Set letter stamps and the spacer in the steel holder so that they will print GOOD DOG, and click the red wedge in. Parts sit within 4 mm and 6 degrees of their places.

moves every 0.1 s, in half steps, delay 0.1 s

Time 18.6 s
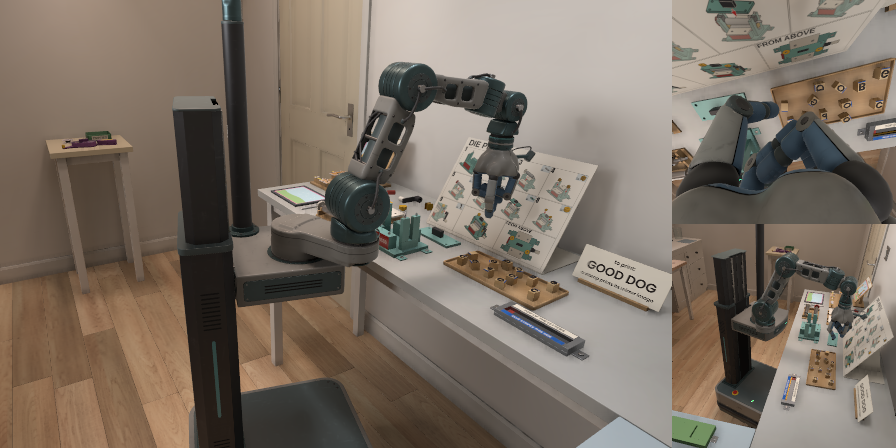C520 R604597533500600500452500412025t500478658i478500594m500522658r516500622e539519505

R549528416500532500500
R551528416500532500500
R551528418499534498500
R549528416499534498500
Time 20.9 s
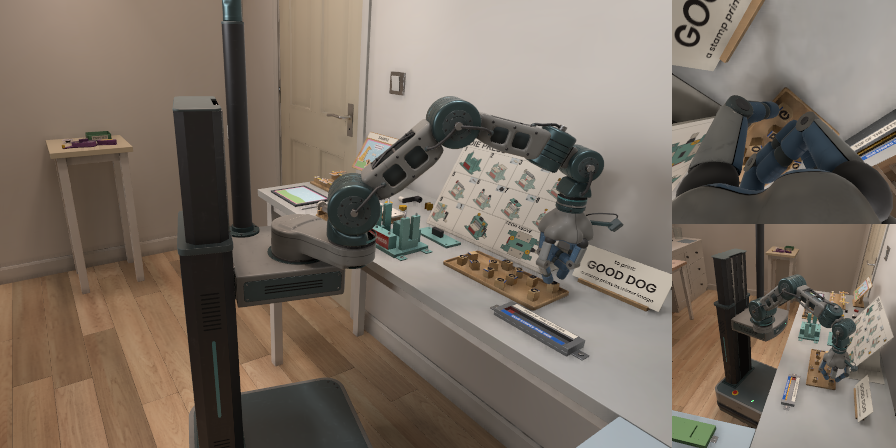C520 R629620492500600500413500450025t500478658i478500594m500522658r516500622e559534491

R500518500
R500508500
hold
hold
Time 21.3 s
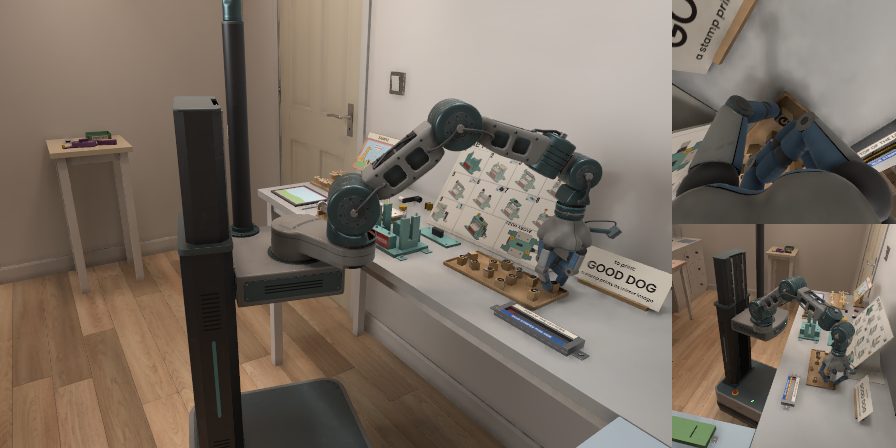C520 R629623492500600500413500450025t500478658i478500594m500522658r516500622e560535491

hold
Rt500504500m500496500
hold
hold
Rt500502499m500497499
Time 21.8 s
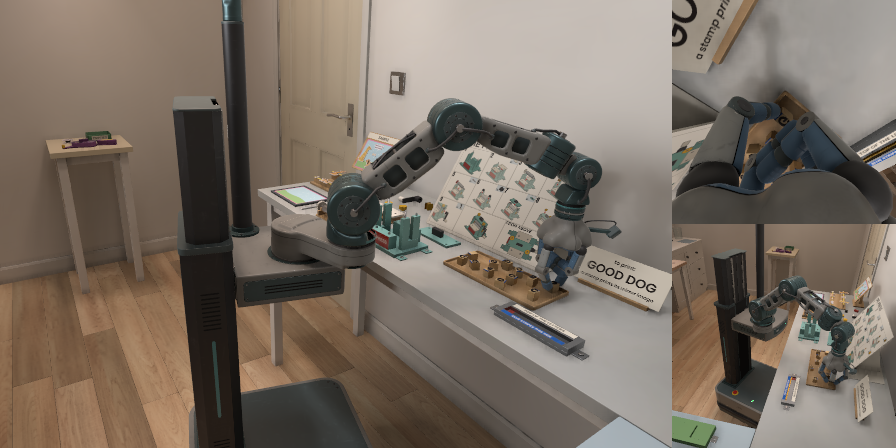C520 R629623491500600500413500450020t500480658i478500594m500520658r516500622e560535491

Rt500504499m500496498
Rt500505498m500495497
Rt500505498m500494497
Rt500505498m500493496
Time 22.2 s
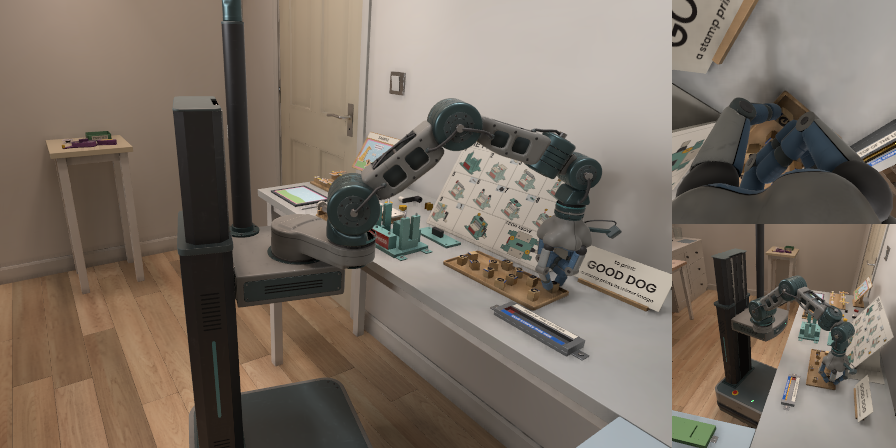C520 R629623491500600500413500451018t500482658i478500594m500519658r516500622e560535491

Rm500491496
hold
hold
R500482500
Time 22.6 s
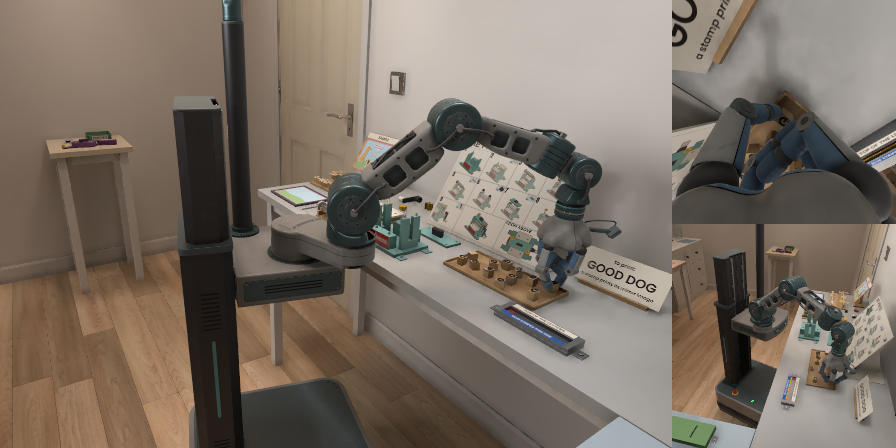C520 R629623491500600500413500450018t500482658i478500594m500519657r516500622e560535491

R500464500500498500500
R499444496500492500500
R496436489500480500500
R491452476500458500500
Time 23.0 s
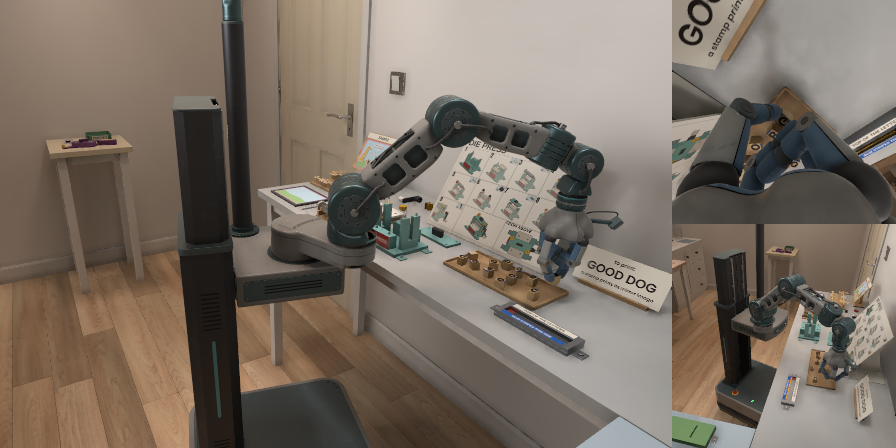C520 R629616491500600500414500448018t500482658i478500594m500519657r516500622e559533491

R486478465500438500500
R485496456498426501500
R484500455498420501500e486506471
R484500453501416502500
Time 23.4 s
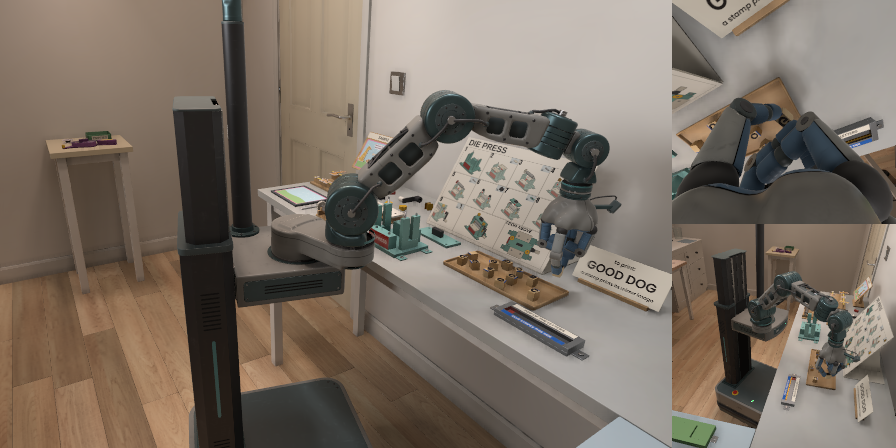C520 R626610484500600500442500418018t500482658i478500594m500519657r516500622e555531488

R483500451501416502500
R484502453500416500500
R482500453500416500500
R481500452500416500500
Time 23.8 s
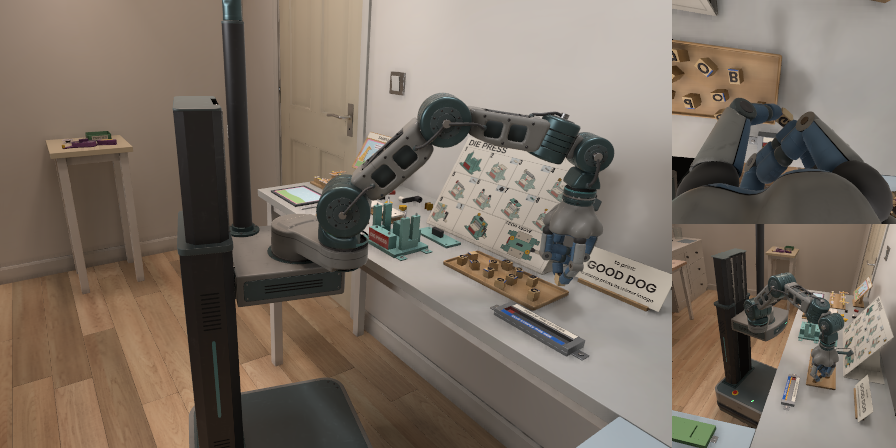C520 R623610474500600500500500400018t500482658i478500594m500519657r516500622e552532482

R484500453500416500500
R484500455500416500500e487508473
R484500453500416500500e486510471
R483500451500416500500e487508473
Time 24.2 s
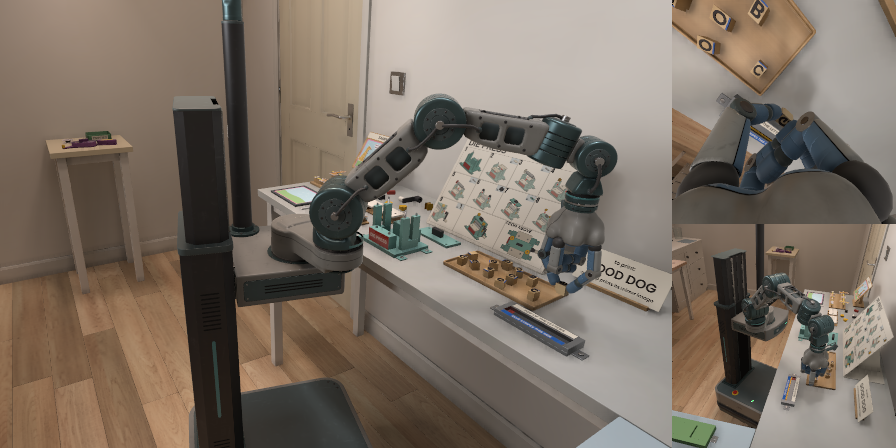C520 R619610464500600500558500419018t500482658i478500594m500519657r516500622e549532476

R482500453500416500500e488506475
R484500455500416500500
R484500453500414500500
R484500453498414501500
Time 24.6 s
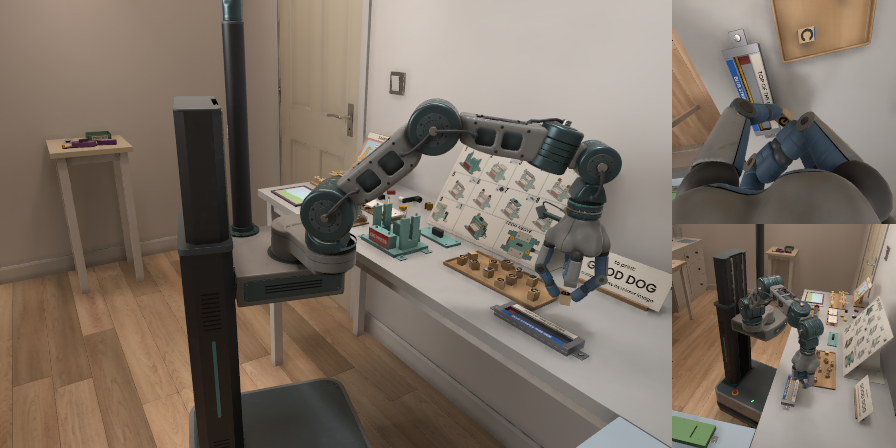C520 R615610454500600500595500468018t500482658i478500594m500519657r516500622e546534471

R482500453498416501500
R483500457500422500500
R487504460500430500500
R491520471500448500500
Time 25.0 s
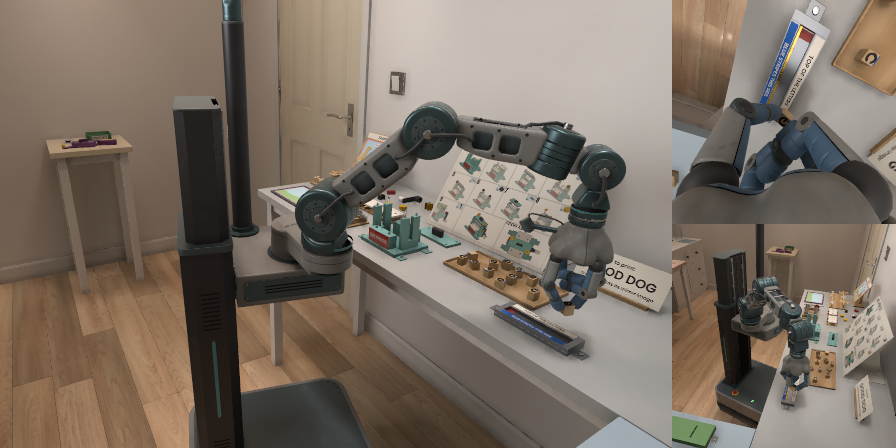C520 R612610444500600500596500528018t500482658i478500594m500519657r516500622e544535466

R493532483498466501500e496518489
R496528491498484501500e500514494
R499518496
R501508502500500500500
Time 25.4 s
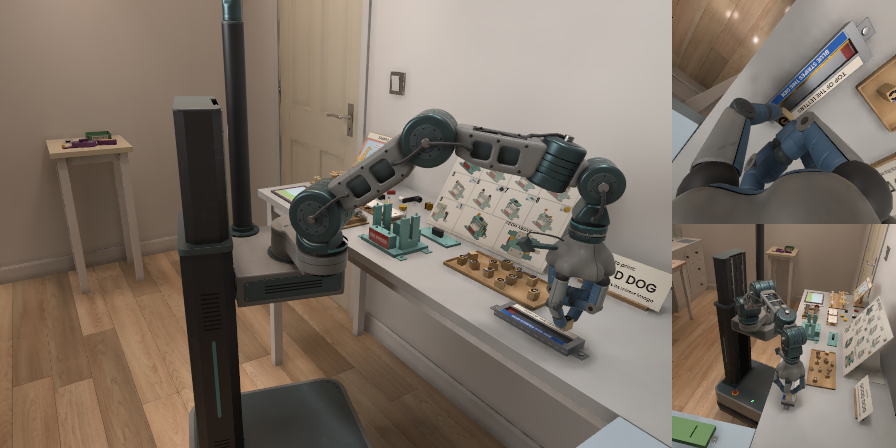C520 R610615439500600500585500553018t500482658i478500594m500519657r516500622e543537463

hold
hold
R500500500
hold
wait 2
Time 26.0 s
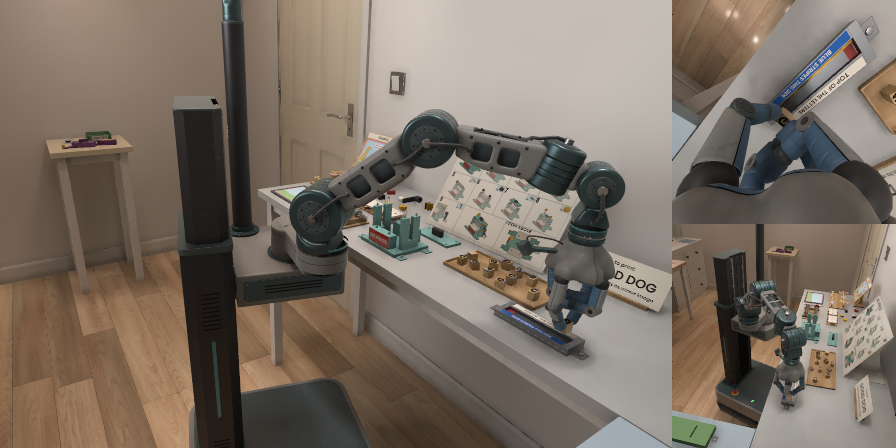C520 R610616439500600500584500554018t500482658i478500594m500519657r516500622e544538463

R500504500502498499500
R502508499
R502514499
R501516502
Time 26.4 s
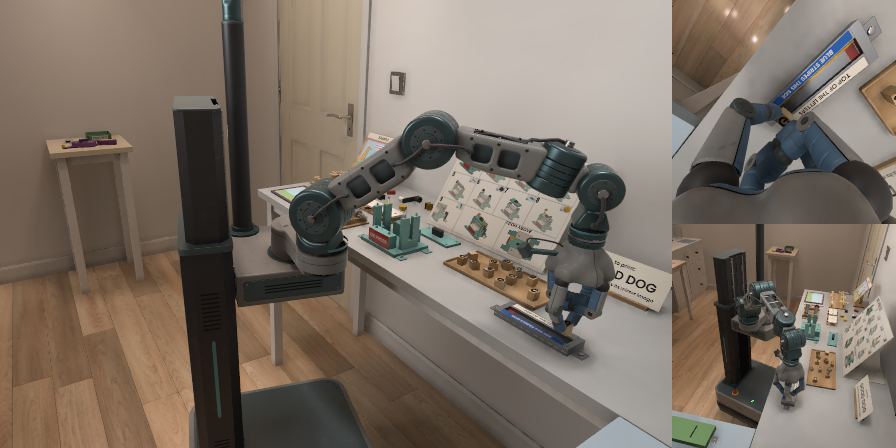C520 R610617439500600501584500554018t500482658i478500594m500519657r516500622e544538463

R500514500
R499510498
R500506500
R501504502
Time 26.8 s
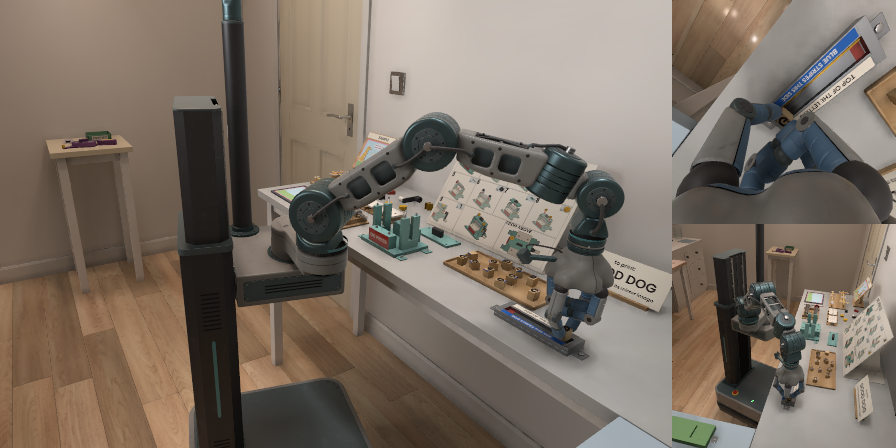C520 R611620439500600501584500554018t500482658i478500594m500519657r516500622e544539462

R503502503
R505502502
R503504501
R502504499
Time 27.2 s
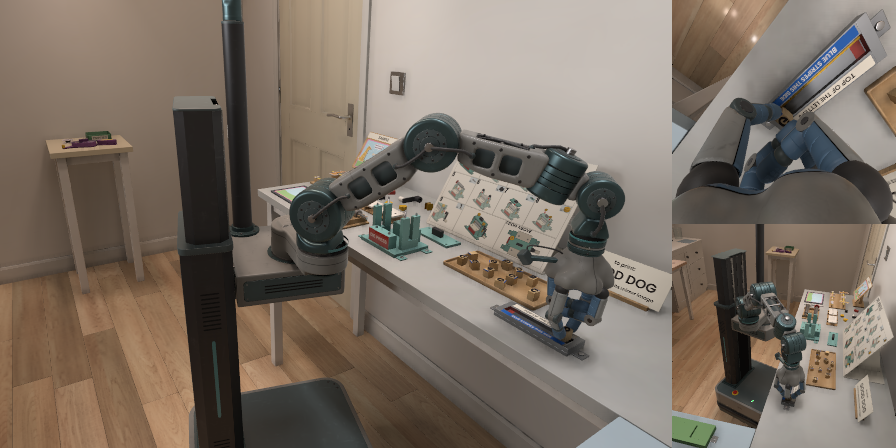C520 R611621440500600501584500554018t500482658i478500594m500518657r516500622e545539462

R502506499t500500499m500499500
R502506499t500501499
R501504497m500498501
R502502495t500503499m500496500
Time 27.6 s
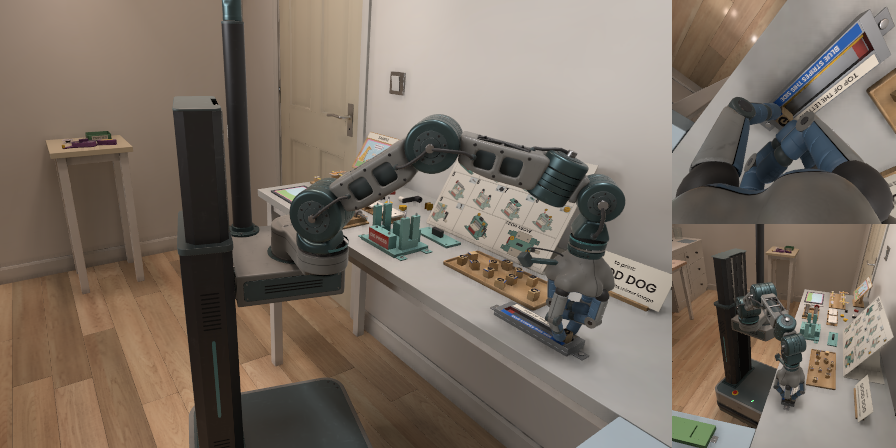C520 R611622439500600501584500554019t500481658i478500594m500519658r516500622e545540462

R502500495t500504499m500495499
Rm500494497
hold
hold
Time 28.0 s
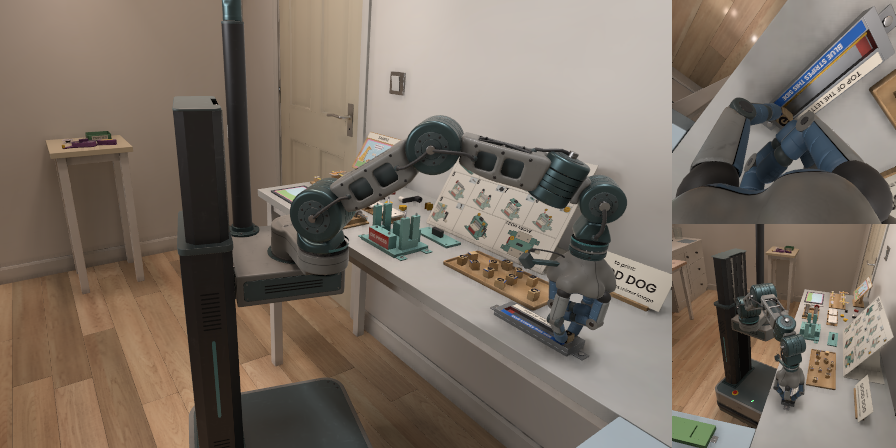C520 R612622439500600501584500554018t500482658i478500594m500519659r516500622e546540462

Rt500493500m500500501
Rt500489499
Rt500487498m500501501
Rt500497500
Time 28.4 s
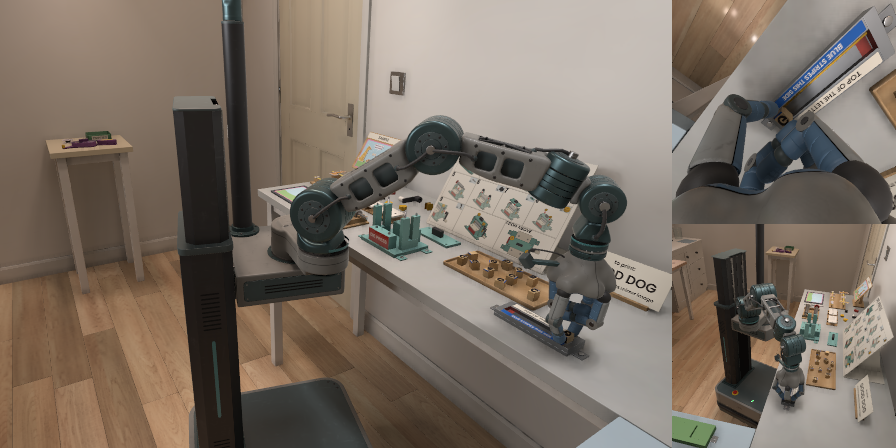C520 R612622439500600501584500554026t500474657i478500594m500519659r516500622e546540462

Rt500504501
Rt500507501
Rm500500499
hold
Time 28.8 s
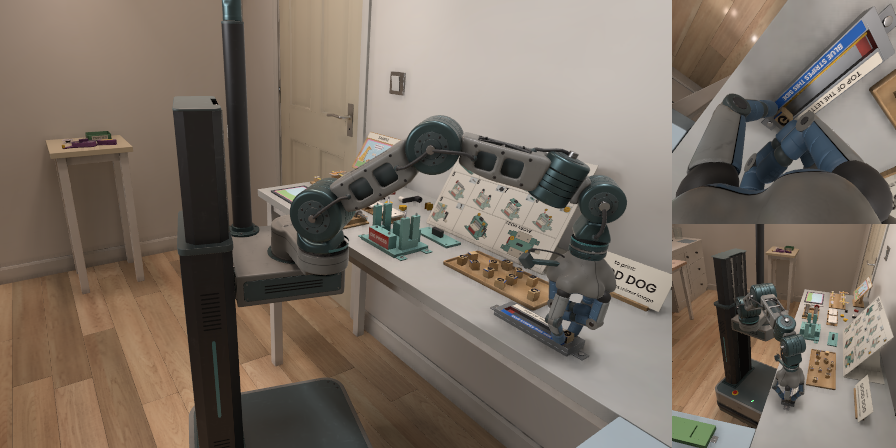C520 R612622439500600501584500554024t500476658i478500594m500519659r516500622e546540462

Rt500501500
Rt500501500m500501499
Rm500502499
hold
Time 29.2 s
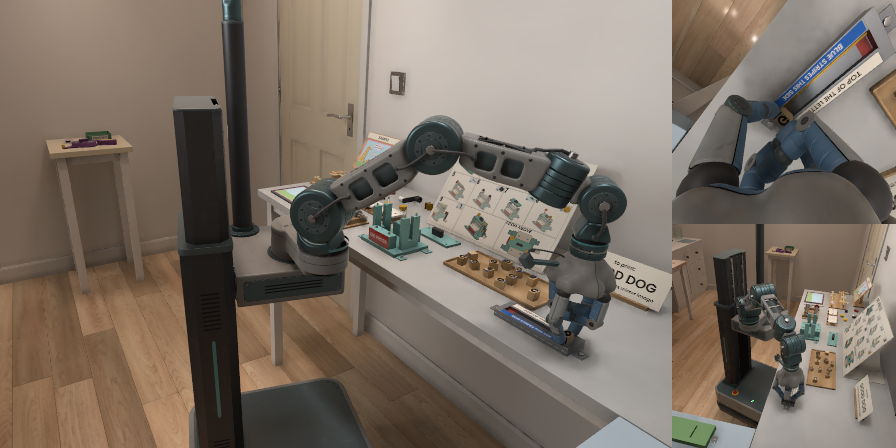C520 R612622439500600501584500554023t500477658i478500594m500520658r516500622e546540462

Rm500502500
hold
Rm500501500
R500494500
R500480500
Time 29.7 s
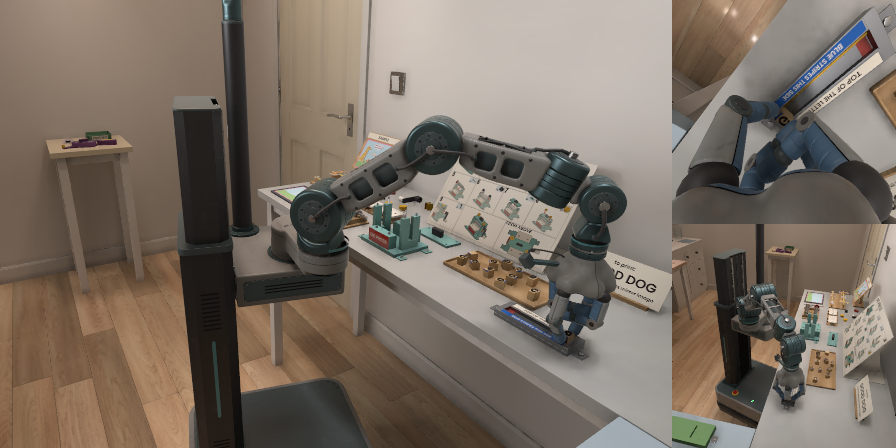C520 R612622439500600501584500554025t500478658i478500594m500521658r516500622e546540462

R499462503500498500500
R497446510500490500500
R494444522500478500500
R491464542498462501500
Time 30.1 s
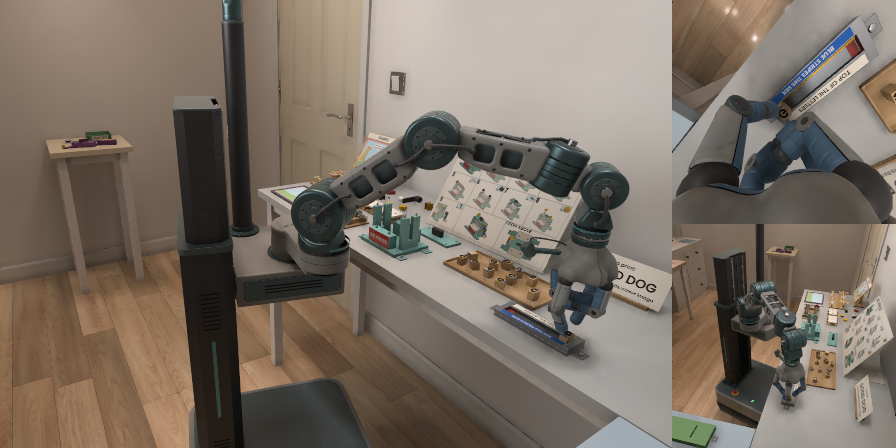C520 R611613440500600500581499558025t500478658i478500594m500522658r516500622e543536464

R488488558498446501500
R488498567500434500500e479488523
R485500570501430502500
R483500571501430502500
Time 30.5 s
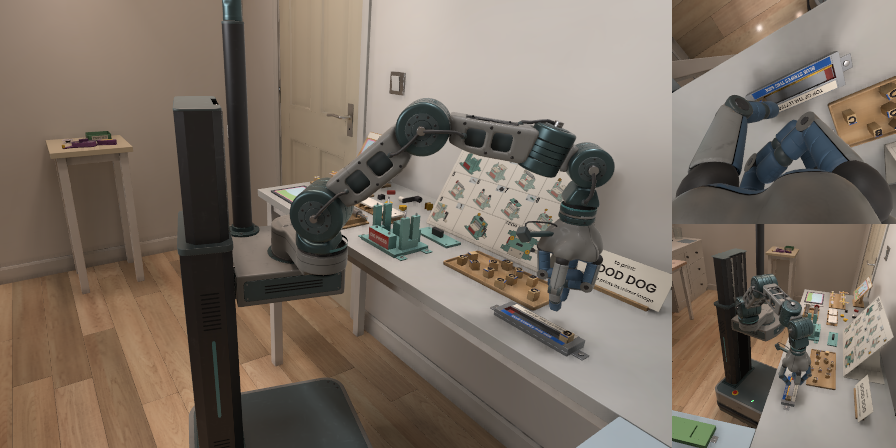C520 R609610451500600500556500583025t500478658i478500594m500522658r516500622e540533468

R486500574500428500500
R485500572500428500500
R483498571500428500500
R485500572501428502500
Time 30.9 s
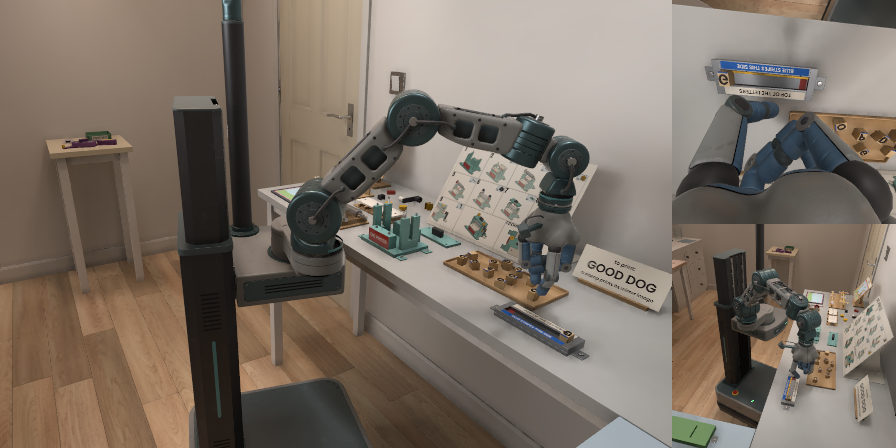C520 R606610466500600499506501600025t500478658i478500594m500522658r516500622e536529474

R485500572501428502500
R485500572502428499500e485494523
R485500570502430499500e485498521
R486498568500434500500
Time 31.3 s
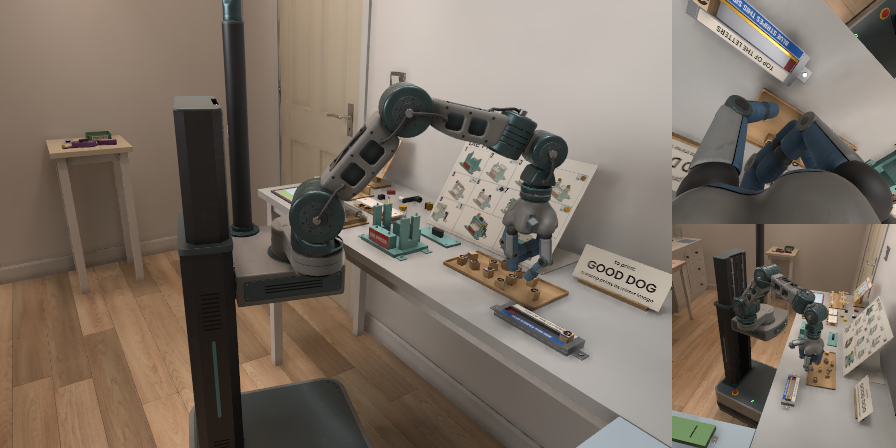C520 R602610481500600500454500589025t500478658i478500594m500522658r516500622e532527480

R488502563500440500500
R490514547501454502500
R494522528501472502500
R497520514500488500500
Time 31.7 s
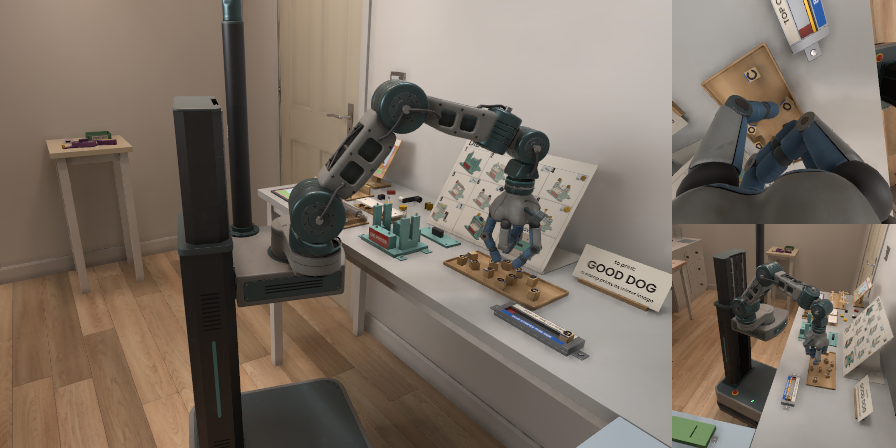C520 R600611494500600500421500561025t500478658i478500594m500522658r516500622e531526485

R500512504
hold
hold
hold
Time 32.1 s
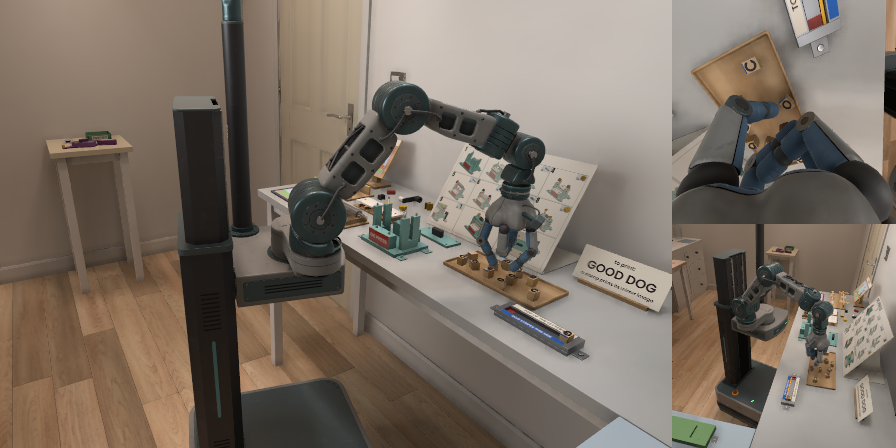C520 R599614496500600500418500557025t500478658i478500594m500522658r516500622e532527485

R499500498
hold
hold
hold
R496514495500504500500
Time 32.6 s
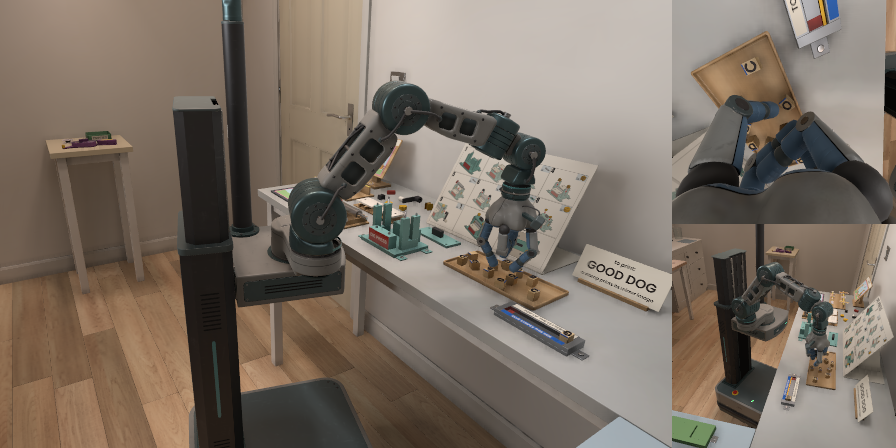C520 R599614496500600500418500557025t500478658i478500594m500522658r516500622e531527485

R494528490502506499500
R496534489502506499500
R497534493500504500500
R499528496
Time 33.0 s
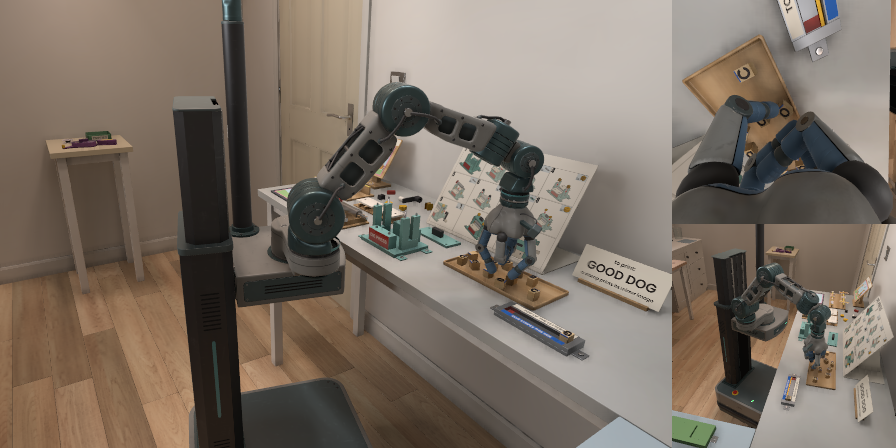C520 R599619494500600500420500560025t500478658i478500594m500522658r516500622e532528484

R500518500
hold
hold
R500500500
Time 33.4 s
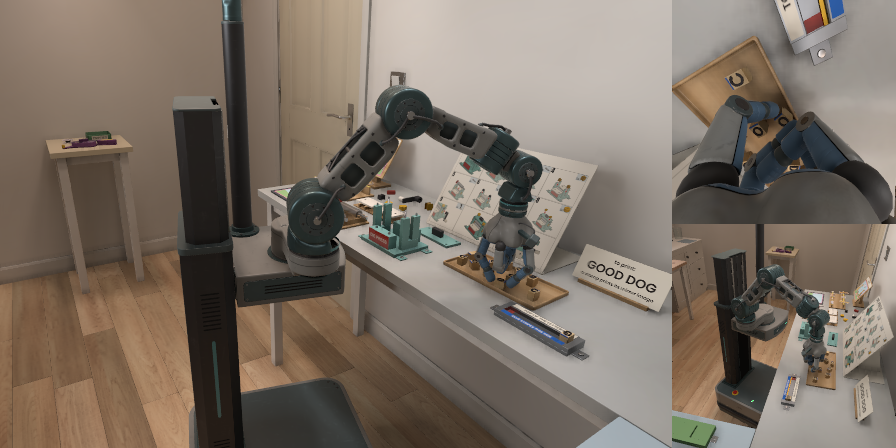C520 R598623494500600500420500560025t500478658i478500594m500522658r516500622e533529484

hold
Rt500504500m500496500
hold
Rt500504500
hold
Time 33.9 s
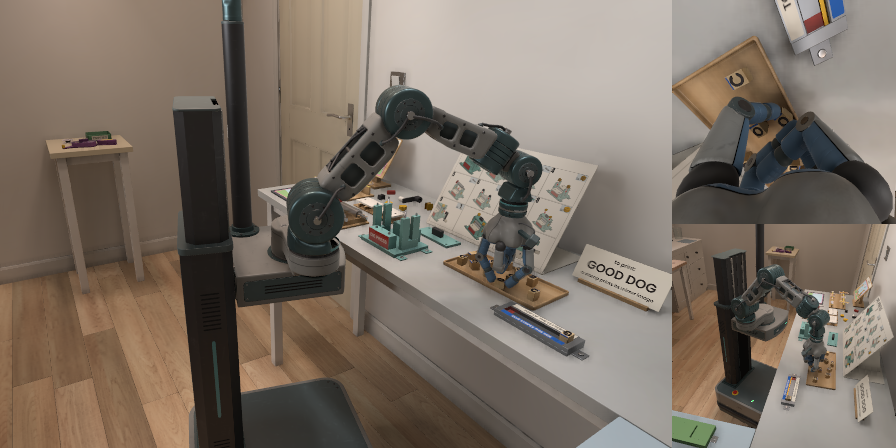C520 R598623494500600500420500560020t500481658i478500594m500520658r516500622e533529484

Rt500503499m500496499
Rt500504499m500495498
Rt500505498m500494497
Rt500506498m500493496
Rm500492496
Rt500505497m500491495
hold
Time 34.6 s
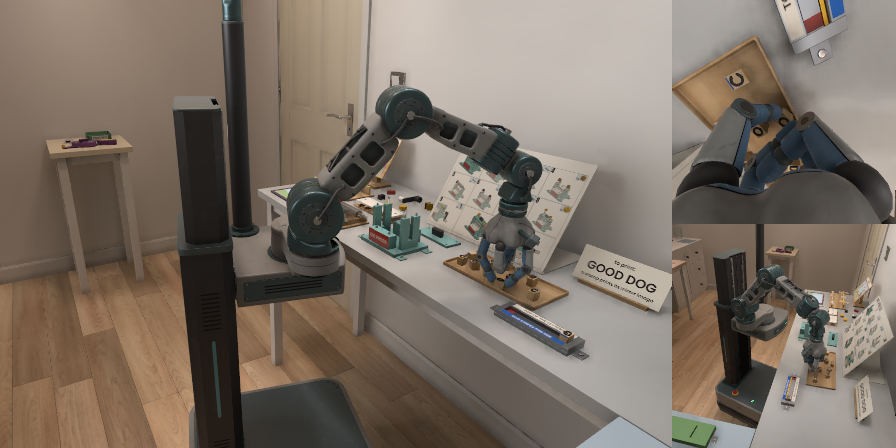C520 R598623494500600500420500560018t500482658i478500594m500519657r516500622e533529484

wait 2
R500484500
R500464500500502500500
R502444493500508500500
R502436484500516500500
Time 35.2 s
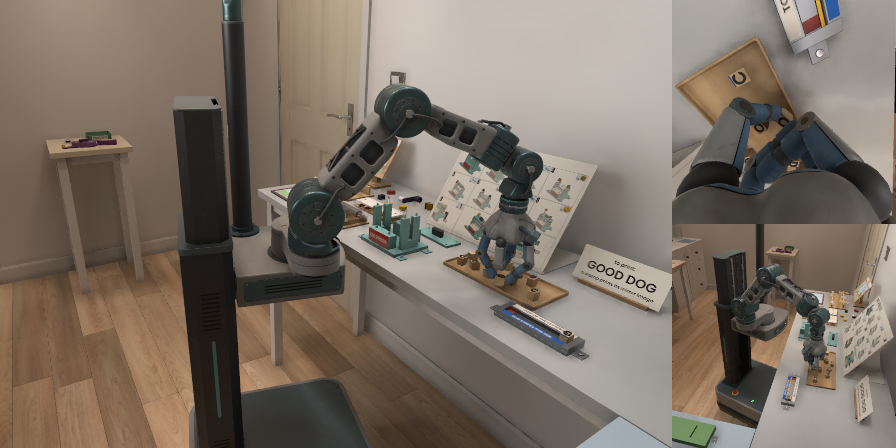C520 R598618494500600500421500561018t500482657i478500594m500519657r516500622e531527484

R507452467500532500500
R510478453501550502500e501506480
R512494442501564502500e508510477
R511500435500570500500e508512476
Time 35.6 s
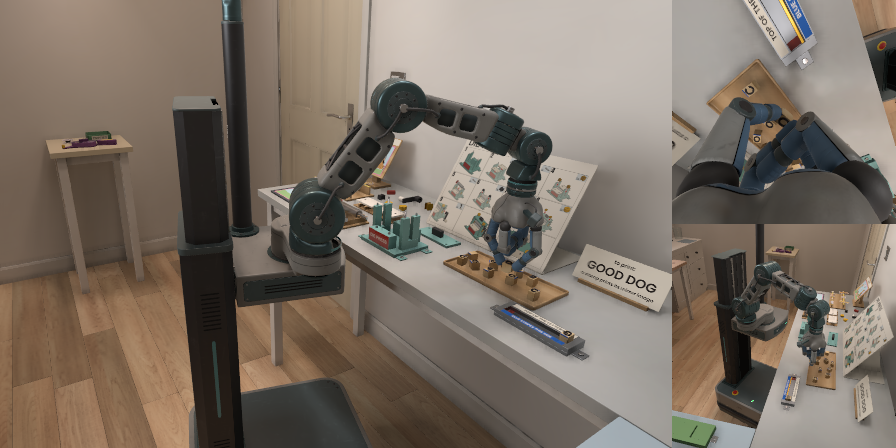C520 R600610487500600500437500577018t500482657i478500594m500519657r516500622e530526482

R513500435500572500500
R514500432498572501500
R514502432498572501500
R513500435500572500500
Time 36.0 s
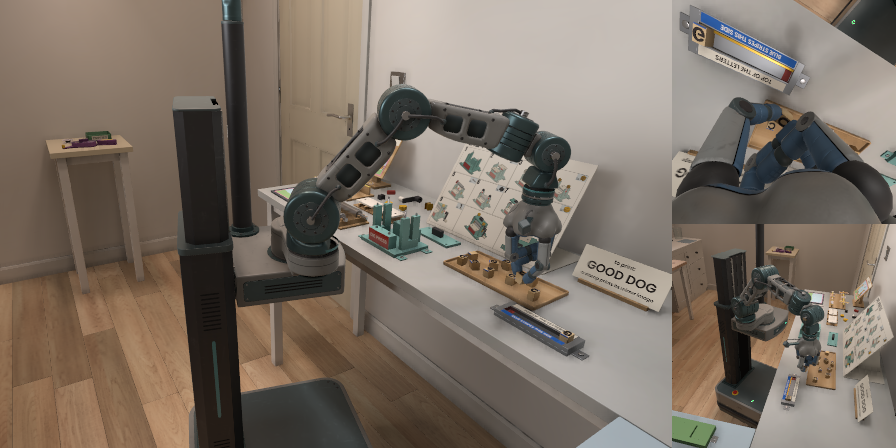C520 R602610473500600500484500599018t500482657i478500594m500519657r516500622e532528476

R510500434500574500500
R512500433499572498500
R515500434497572499500
R512500433500572500500
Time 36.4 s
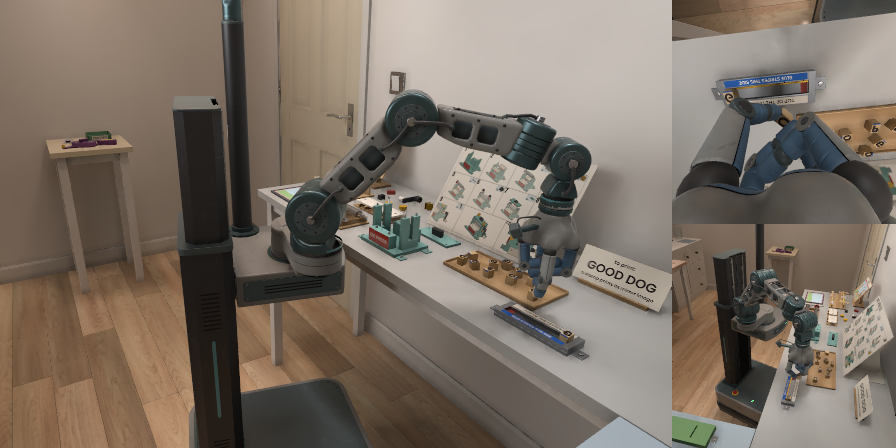C520 R605610459500600500537500593018t500482657i478500594m500519657r516500622e536530471

R512502437500568500500e518520474
R510506444500560500500e516522474
R506520461500542500500
R504532477500526500500
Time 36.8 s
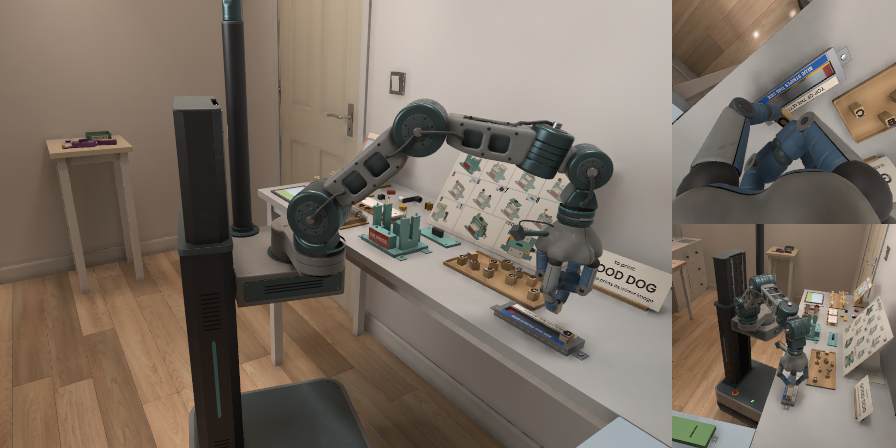C520 R608610445500600500577500563018t500482657i478500594m500519657r516500622e540534466

R503528490
R502516499497504499500
R501508502
hold
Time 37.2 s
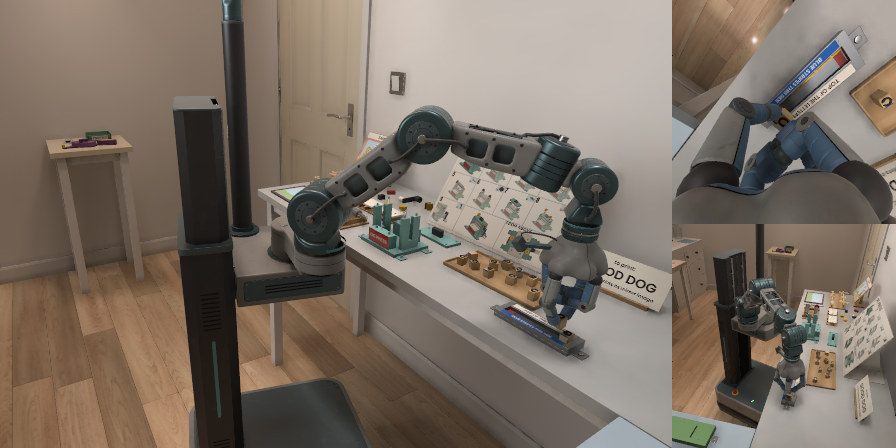C520 R609616443500600500585500553018t500482657i478500594m500519657r516500622e541536464

hold
hold
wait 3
R500504500
R500508500502498499500
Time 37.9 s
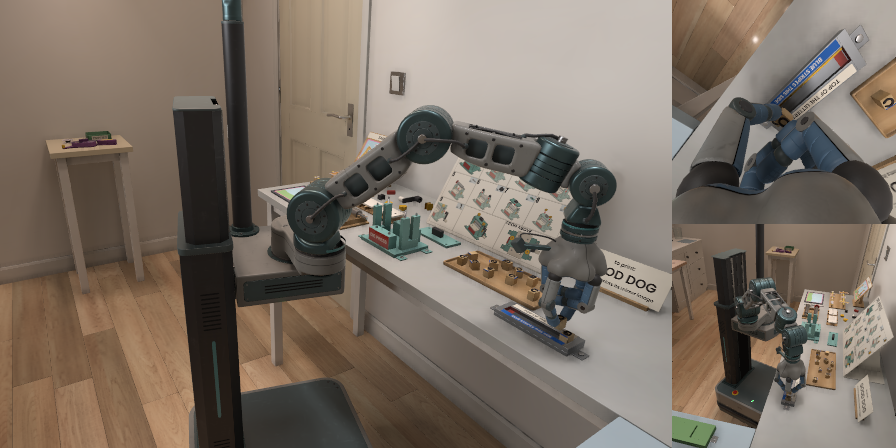C520 R609616443500600500585500553018t500482657i478500594m500519657r516500622e541536464

R500512500
R497514499
R498514501
R500510500
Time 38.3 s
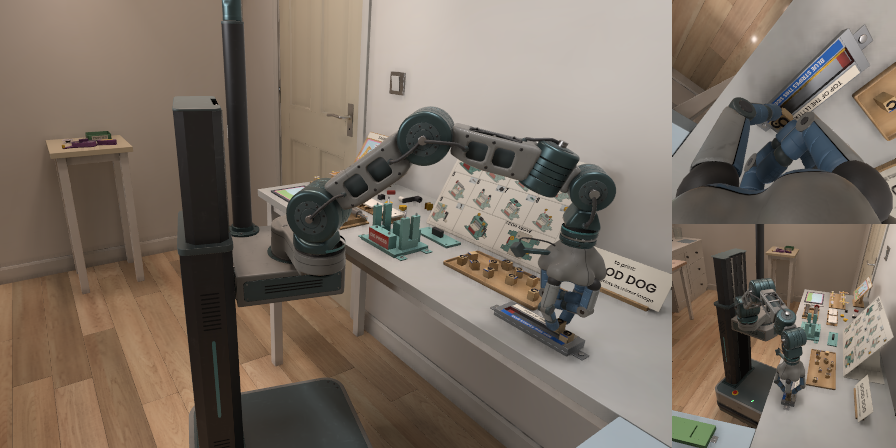C520 R608619442500600500584500554018t500482657i478500594m500519657r516500622e542537464

R502506499
R503504501
R503504503
R503502503
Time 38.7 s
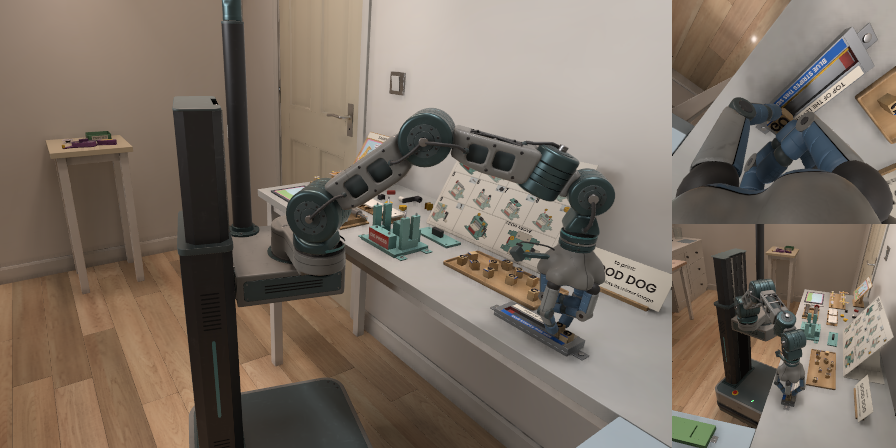C520 R609620442500600500584499554018t500482657i478500594m500519657r516500622e542537464

R503502501
R502504499
R502506499
R502506499
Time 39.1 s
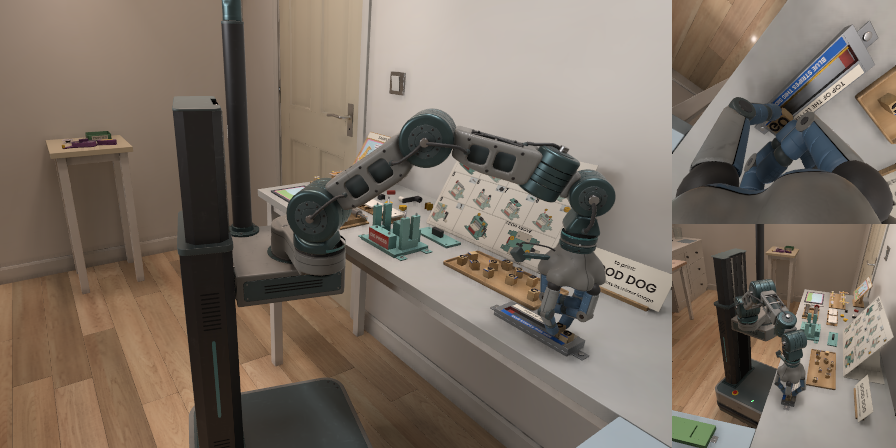C520 R609621443500600500584500554017t500482657i478500594m500518657r516500622e542538464

R501506497t500501500m500500501
R501502497m500500502
R501500497t500502501m500499503
Rt500503500m500496501
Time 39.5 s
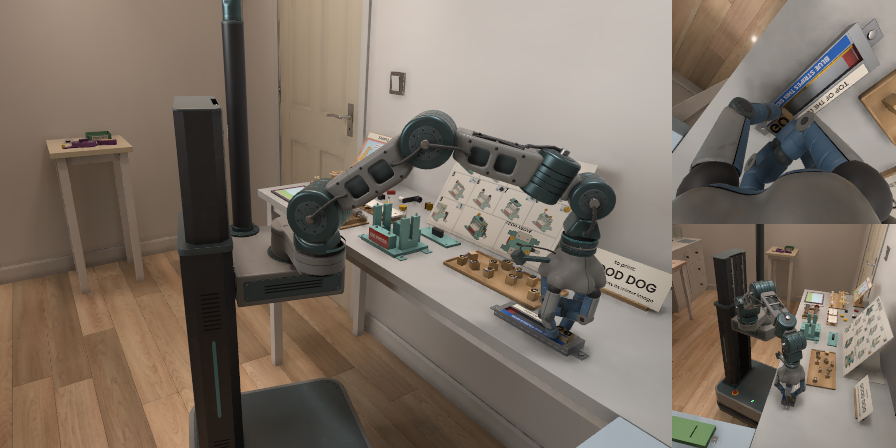C520 R609622442500600500584500554020t500481658i478500594m500520659r516500622e543538463

Rt500504500m500494499
Rt500504498m500493496
Rt500492500m500508499
Rt500486498m500510499
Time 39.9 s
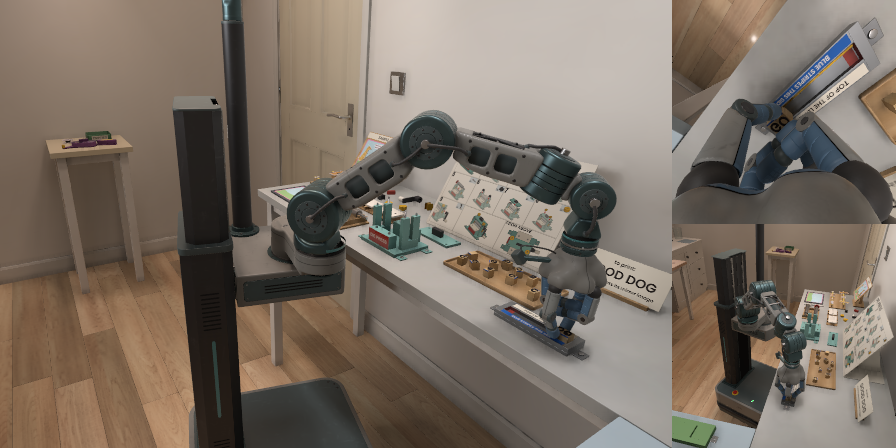C520 R610622442500600500584499554018t500482659i478500594m500519660r516500622e543538463

Rt500484498m500509499
Rt500496499m500502498
Rt500505500m500496498
Rt500509501m500495499
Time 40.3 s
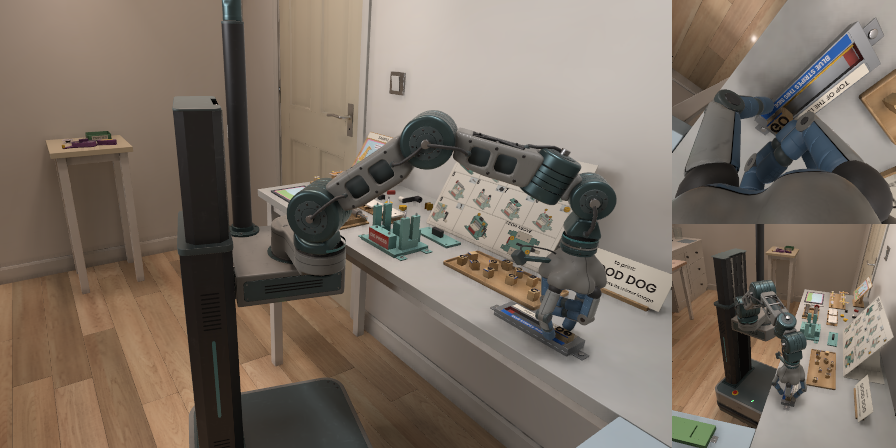C520 R610622442500600500584499554041t500468657i478500594m500528658r516500622e543538463

Rt500507500m500496500
Rt500504500
hold
hold
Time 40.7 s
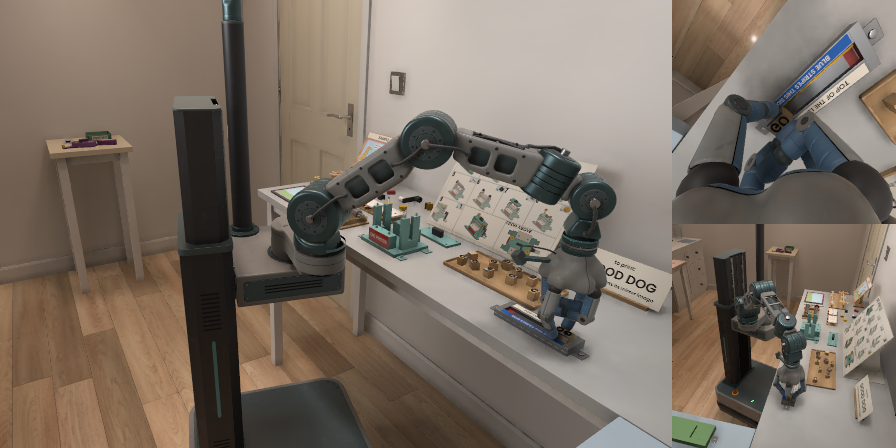C520 R610622442500600500584499554026t500477657i478500594m500523657r516500622e543538463

hold
R500486500
R501468502
R500448506501494502500
R500440517499486503500
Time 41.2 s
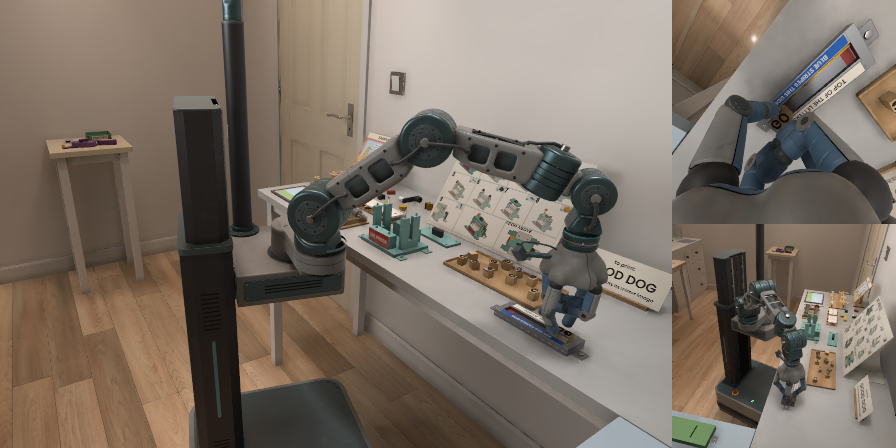C520 R610617442500600500584499555026t500478657i478500594m500522658r516500622e542536464

R499458535498472501500
R500480554500456500500
R498496567500444500500
R499500575500438500500e489494528
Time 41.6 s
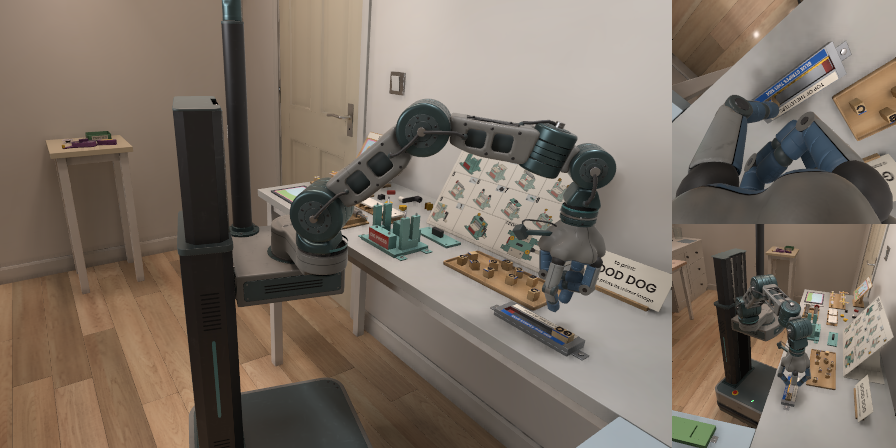C520 R609610451500600500568500574026t500478657i478500594m500522658r516500622e540532469

R498500578500438500500
R498500576500438500500
R498500576500436500500
R498500576501436502500
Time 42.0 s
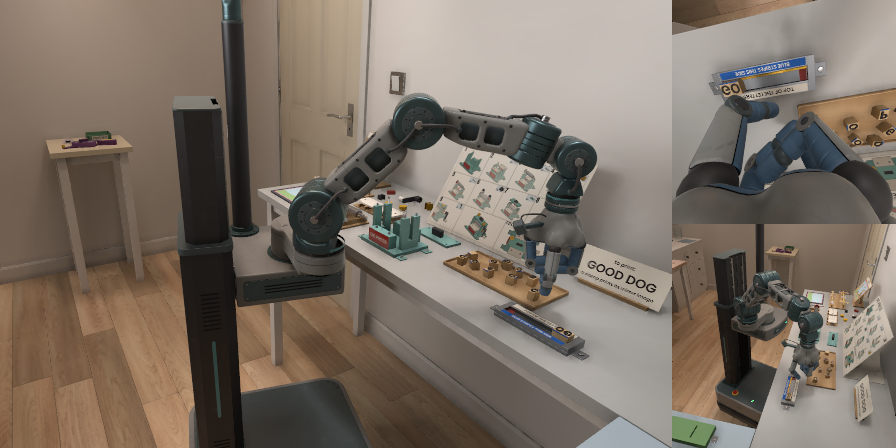C520 R609610467500600499527501596026t500478657i478500594m500522658r516500622e538530476

R499498575503436501500
R500500577502436499500
R498500578500436500500
R498500576500438500500
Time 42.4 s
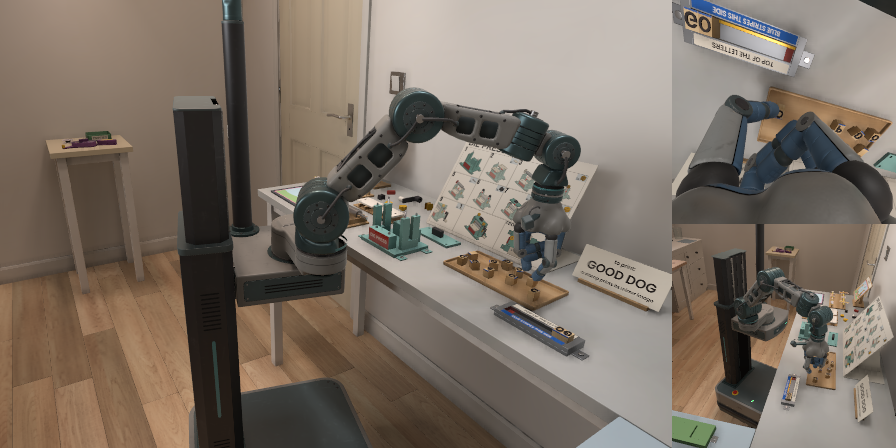C520 R609610481500600500485500599026t500478657i478500594m500522658r516500622e538529480

R498500572500440500500e502506527
R500502565500446500500
R499512548500460500500
R502522532500474500500
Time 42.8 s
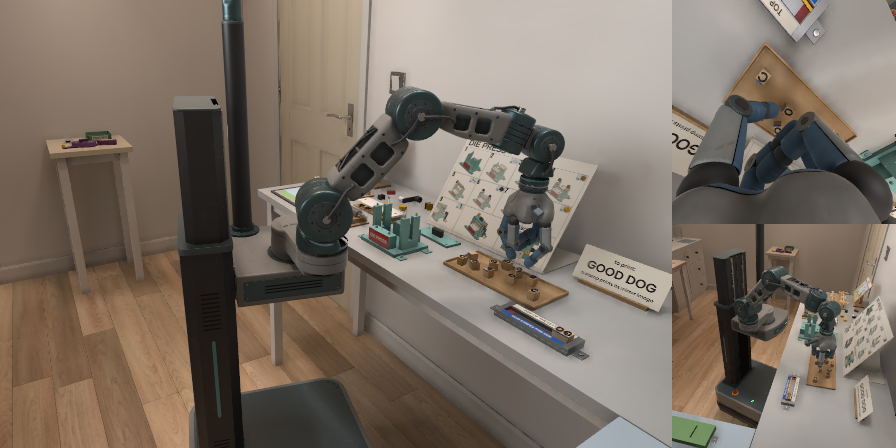C520 R608610497500600500444500583026t500478657i477500594m500522658r516500622e538530487

R499520513
R500514504
R500506500502500499500
hold
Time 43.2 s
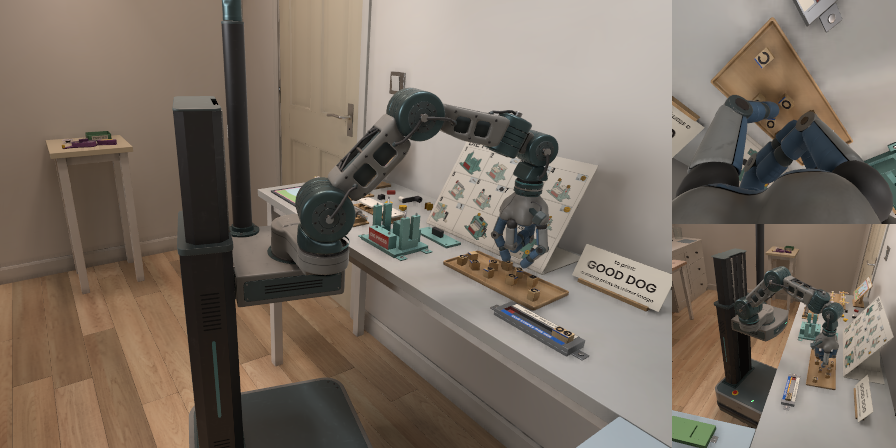C520 R608614501500600499435500576026t500478657i477500594m500522658r516500622e540530489

hold
hold
hold
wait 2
R496514495
